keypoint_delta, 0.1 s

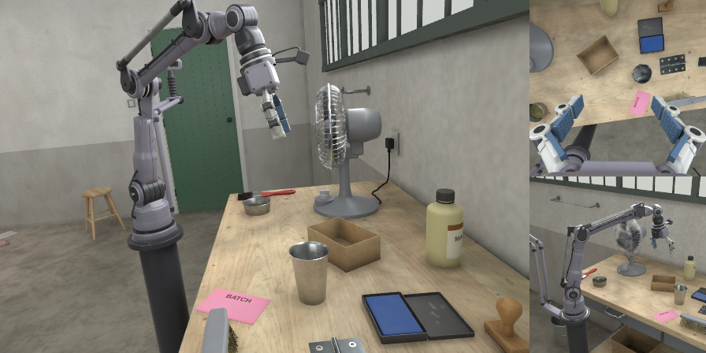R 29 94 683, 25 96 -7, -15 -3 -99, 106. Camera 1297, -2 25 97, 100 9 0

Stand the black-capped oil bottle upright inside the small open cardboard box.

R540528504524494492513494494
